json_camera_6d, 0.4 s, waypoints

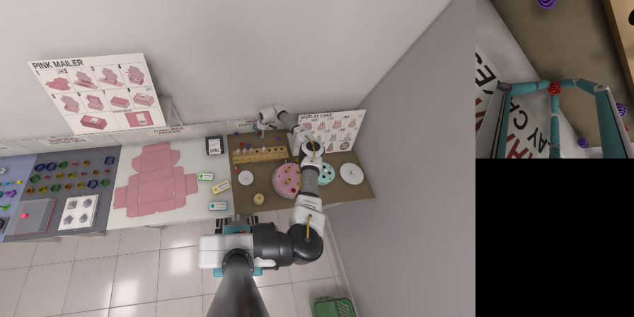R 159 -188 1277, -2 22 98, -80 59 -15, 20, tips 0 -16 198, 14 8 199, -14 9 199. Base. Camera 1112, 0 -42 -91
{"arm": {"position": [0.159, -0.188, 1.277], "rotation": [0.605, 0.779, -0.163, -0.796, 0.587, -0.151], "gripper": 0.020, "thumb": [0.000, -0.016, 0.198], "index": [0.014, 0.008, 0.199], "middle": [-0.014, 0.009, 0.199]}, "base": [0.000, 0.000, 0.000]}

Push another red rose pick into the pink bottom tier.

{"arm": {"position": [0.175, -0.182, 1.236], "rotation": [0.605, 0.779, -0.163, -0.796, 0.587, -0.151], "gripper": 0.005, "thumb": [0.000, -0.002, 0.194], "index": [-0.006, -0.003, 0.190], "middle": [0.005, -0.003, 0.191]}, "base": [0.000, 0.000, 0.000]}
